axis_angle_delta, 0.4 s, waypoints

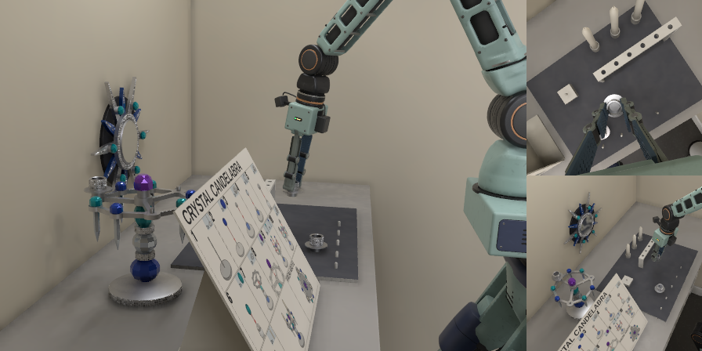R 478 -148 943, 17 -6 -98, -30 -95 0, 28. Base. Camera 338 1184 1268, 15 -96 -23, -99 -16 2

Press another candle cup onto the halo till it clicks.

position: 3.4 8.0 11.5; rotation: -0.03 -0.02 1.00 9.6; gripper: 2.0
base: 0.0 0.0 0.0
